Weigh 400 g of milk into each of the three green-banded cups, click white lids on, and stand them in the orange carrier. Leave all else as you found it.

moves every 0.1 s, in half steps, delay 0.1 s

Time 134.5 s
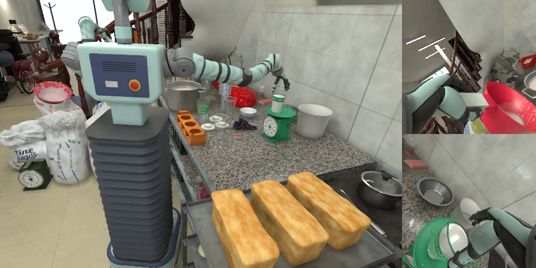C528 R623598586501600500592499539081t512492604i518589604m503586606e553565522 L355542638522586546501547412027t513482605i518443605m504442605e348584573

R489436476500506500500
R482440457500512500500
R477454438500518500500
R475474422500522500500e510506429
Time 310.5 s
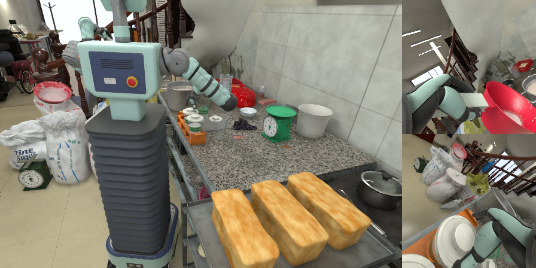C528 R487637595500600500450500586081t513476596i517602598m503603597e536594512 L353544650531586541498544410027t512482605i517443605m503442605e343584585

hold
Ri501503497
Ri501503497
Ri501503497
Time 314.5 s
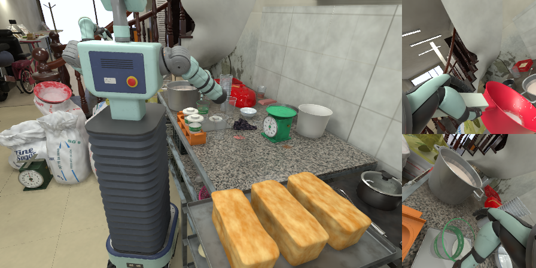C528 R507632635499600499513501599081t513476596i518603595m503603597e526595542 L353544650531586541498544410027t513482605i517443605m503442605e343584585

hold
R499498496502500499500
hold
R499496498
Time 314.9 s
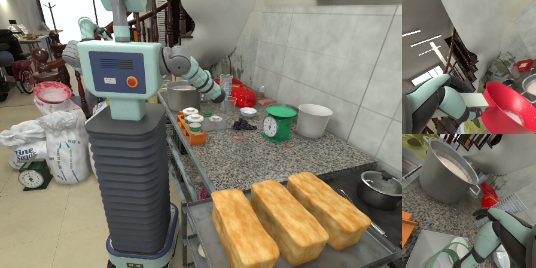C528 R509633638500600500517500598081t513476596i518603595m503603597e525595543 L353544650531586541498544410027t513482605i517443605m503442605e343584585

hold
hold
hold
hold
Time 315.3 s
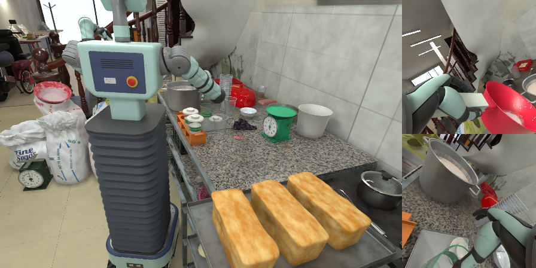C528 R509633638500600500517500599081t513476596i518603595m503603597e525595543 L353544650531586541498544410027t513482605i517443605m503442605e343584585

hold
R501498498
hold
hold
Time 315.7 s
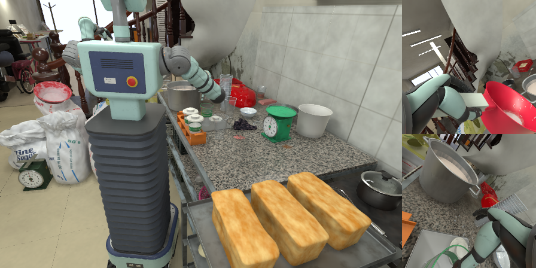C528 R509633638500600500517500599081t513476596i518603595m503603597e525595543 L353544650531586541498544410027t513482605i517443605m503442605e343584585

R506494484500504500500
R514490467500510500500
R521492453500514500500
R523496446500516500500
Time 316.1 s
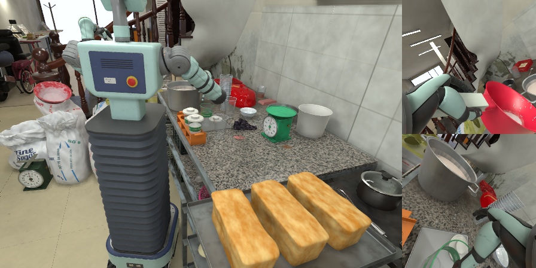C528 R510632634500600500521500598081t513476596i518603595m503603597e526596540 L353544650531586541498544410027t513482605i517443605m503442605e343584585

R521500453500514500500
R515502465500510500500
R507502481
R500500494
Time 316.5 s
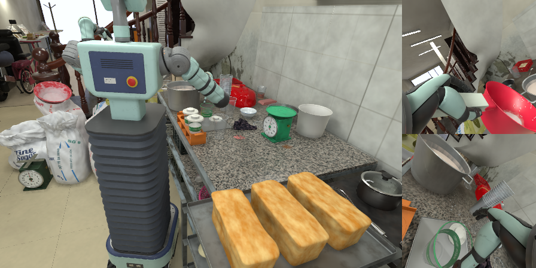C528 R515633625500600501531500595081t513476596i518603595m503603597e529597531 L353544650531586541498544410027t513482605i517443605m503442605e343584585

hold
hold
hold
hold
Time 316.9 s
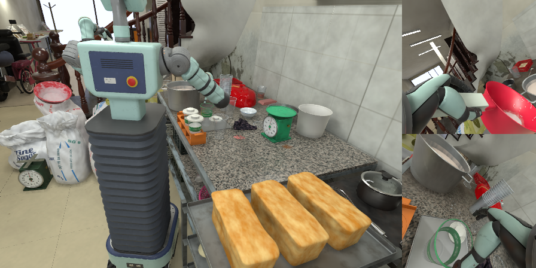C528 R515633624500600500531500595081t513476596i518603595m503603597e529597531 L353544650531586541498544410027t513482605i517443605m503442605e343584585

hold
R499496498
R499506498
R498524499
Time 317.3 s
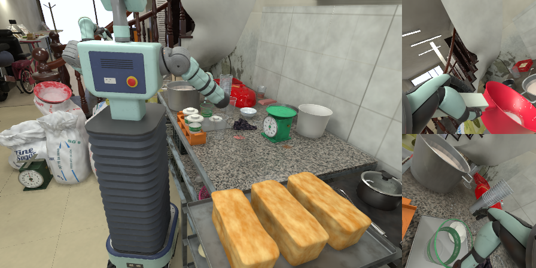C528 R515633624500600500531500595081t513476596i518603595m503603597e529597531 L353544650531586541498544410027t513482605i517443605m503442605e343584585

R498538499
R499540498
R499530496
R499514496
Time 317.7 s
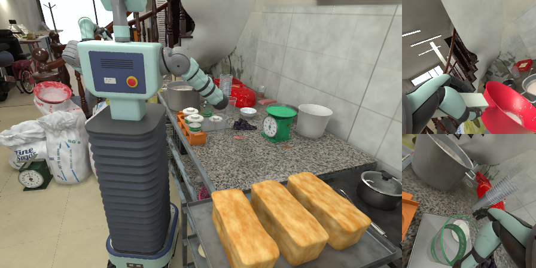C528 R515640624500600500531500595081t513476596i518603595m503603597e528599530 L353544650531586541498544410027t513482605i517443605m503442605e343584585

hold
hold
Rt500502501i500498501m500498501
Rt500507504i500492505m500492505
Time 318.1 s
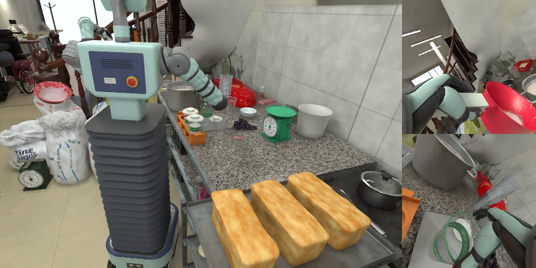C528 R515643624500600500531500595081t513476596i518603595m503603597e527600530 L353544650531586541498544410027t513482605i517443605m503442605e343584585

Rt500512507i500489508m500488508
Ri500489507m500488507
Ri500488506m500488504
Rt500498500i500495502m500487502
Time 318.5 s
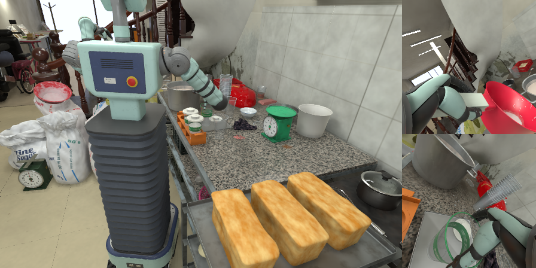C528 R515643624500600500531500595081t512485601i518595602m503593604e527600530 L353544650531586541498544410027t513482605i517443605m503442605e343584585

Rt500492494m500489500
Rt500507503i499494502m500501500
Rt500517506i499494502
Rt500519507i500497501m500504500
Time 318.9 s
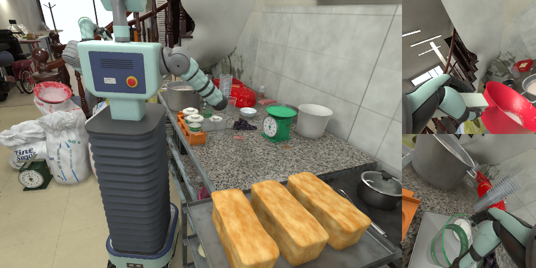C528 R515643624500600501531500595081t513479598i518589604m503582605e527600530 L353544650531586541498544410027t513482605i517443605m503442605e343584585

Ri500498501
hold
Rt502511504i500495502
hold
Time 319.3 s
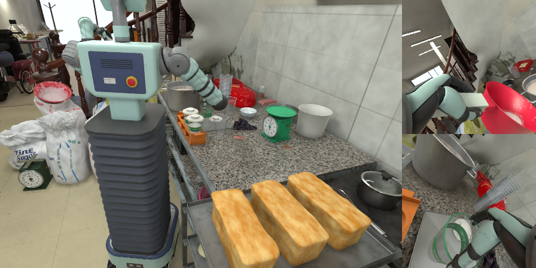C528 R515642624500600500531500595081t512486602i518591603m503586605e527600530 L353544650531586541498544410027t513482605i517443605m503442605e343584585

Rt501511503i500492502m500498500
hold
hold
hold
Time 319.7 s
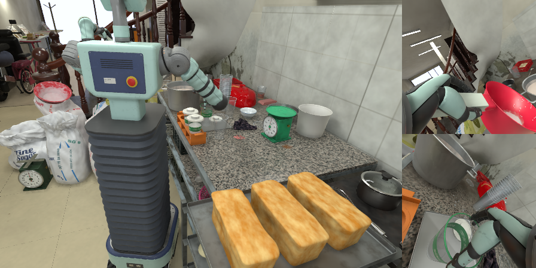C528 R515643624500600500531500595081t512487602i518590604m503586605e527600530 L353544650531586541498544410027t513482605i517443605m503442605e343584585

Rt501513503i499494502m500497501
hold
Rt501515504i499492503m500496501
hold
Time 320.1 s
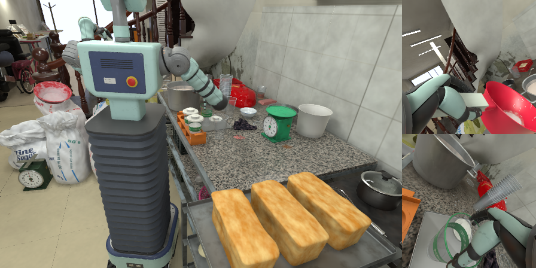C528 R515643624500600500531500595081t512489603i518590604m503586605e527600530 L353544650531586541498544410027t513482605i517443605m503442605e343584585

R500498500t501516504i500489504m500495501
R502480499
R503454497500502500500
R515426496500504500500
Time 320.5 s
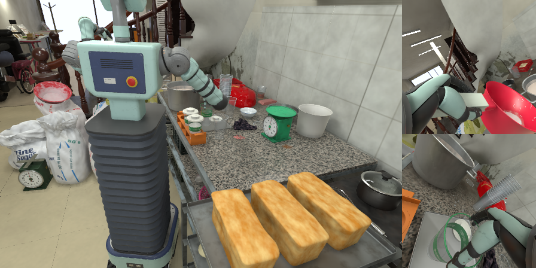C528 R515641624500600500531500595081t512489603i518590604m503586606e527600530 L353544650531586541498544410027t513482605i517443605m503442605e343584585

R532408496500508500500
R555408496500512500500
R577418494500516500500
R594426494500522500500
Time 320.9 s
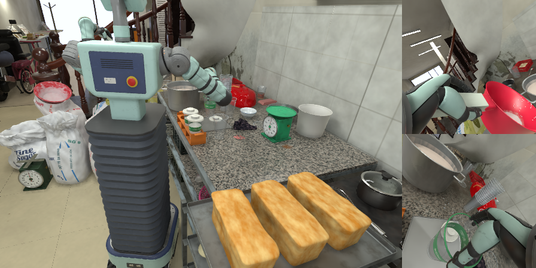C528 R522623624500600500537500593081t512489603i518590604m503585606e533593531 L353544650531586541498544410027t513482605i517443605m503442605e343584585

R602430494499524498500
R604434493499524498500
R605436491500524500500
R604440485500524500500
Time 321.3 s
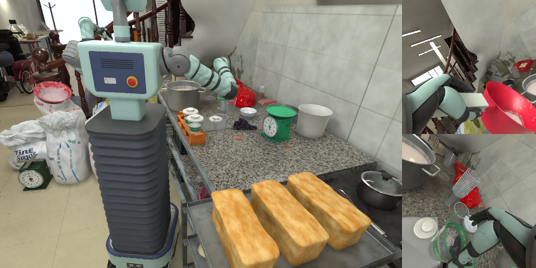C528 R545609623500600500552500585081t512489603i518590604m503585606e540584531 L353544650531586541498544410027t513482605i517443605m503442605e343584585

R602446477501524498500
R600452471501524498500
R600458465499526498500
R599466459499526498500
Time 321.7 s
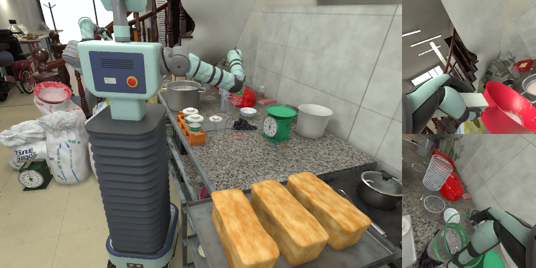C528 R568597619499600500567500574081t512489603i518590604m503585606e545575530 L353544650531586541498544410027t513482605i517443605m503442605e343584585

R597474451499526498500
R597480443499526498500
R597486437499528498500
R595492431501528498500
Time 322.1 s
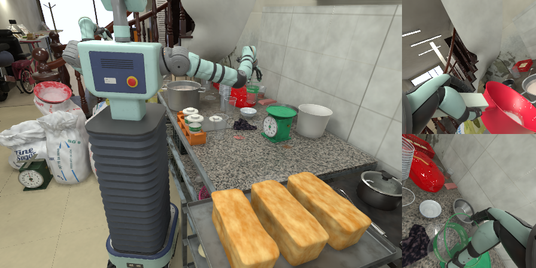C528 R590592609499600500580501560081t512489603i518590604m503585606e548568527 L353544650531586541498544410027t513482605i517443605m503442605e343584585

R594498427499528498500
R593502423499528498500
R588500425499526496500
R570500438499522496500
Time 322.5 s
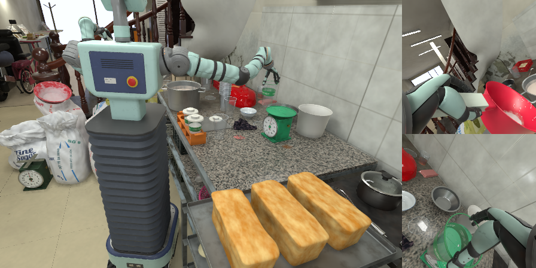C528 R610591596499600500590501544081t512489603i518590604m503585606e550564524 L353544650531586541498544410027t513482605i517443605m503442605e343584585

R550500456499516498500
R528500474
hold
R499496496499502498500
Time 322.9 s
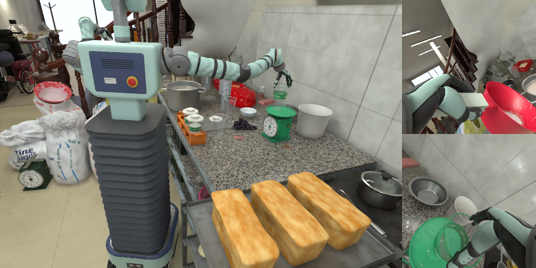C528 R625592584499600501595501530081t512489603i518590604m503585606e550561525 L353544650531586541498544410027t513482605i517443605m503442605e343584585

R498496499499502498500
hold
hold
hold
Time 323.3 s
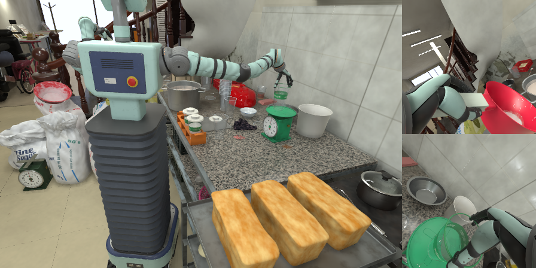C528 R625592584500600500596500529081t512489603i518590604m503585606e550560525 L353544650531586541498544410027t513482605i517443605m503442605e343584585

hold
R495496497
hold
R495496497
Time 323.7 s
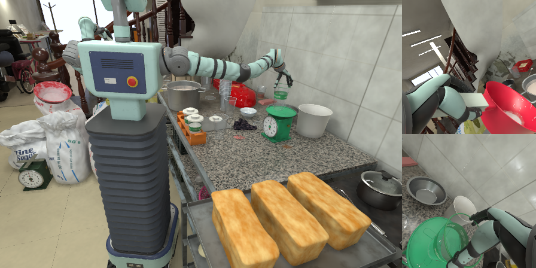C528 R625592584500600500596500529081t512489603i518590604m503585606e550561525 L353544650531586541498544410027t513482605i517443605m503442605e343584585

hold
hold
R498506499t500515503i499489503m500495500
R498516499500498500500
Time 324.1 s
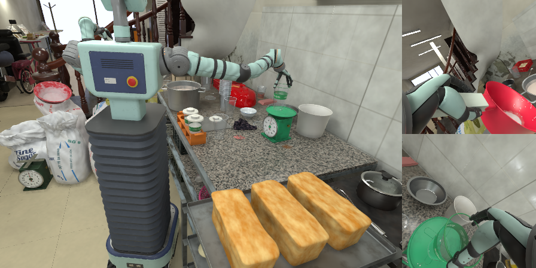C528 R625592584500600500596500529081t512489603i518590604m503585606e550561525 L353544650531586541498544410027t513482605i517443605m503442605e343584585

R498520499
R497518497
R497508497
hold
